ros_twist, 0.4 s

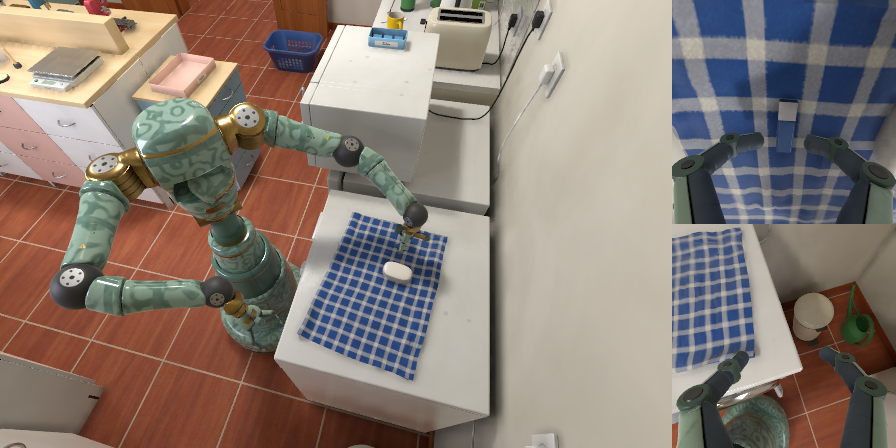R 485 -15 988, 56 32 -77, 50 -87 0, 51, tips 0 -31 96, 0 31 97. L 400 446 862, -7 -6 -100, 61 -79 0, 25, tips 0 18 85, 0 -18 85. Camera 770 20 1784, -49 26 -83, 51 86 -3

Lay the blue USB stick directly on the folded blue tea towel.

right_twist: {linear: {x: -0.001, y: 0.001, z: 0.000}, angular: {x: 0.00, y: 0.00, z: 0.00}}
right_gripper: {position: 0.051}
right_thumb: {thumb_x: 0.000, thumb_y: 0.000, thumb_z: 0.000}
right_index: {index_x: 0.000, index_y: 0.000, index_z: 0.000}
left_twist: {linear: {x: 0.008, y: -0.028, z: 0.147}, angular: {x: 0.09, y: -0.13, z: -0.03}}
left_gripper: {position: 0.049}
left_thumb: {thumb_x: 0.000, thumb_y: 0.033, thumb_z: 0.003}
left_index: {index_x: 0.000, index_y: -0.030, index_z: 0.003}
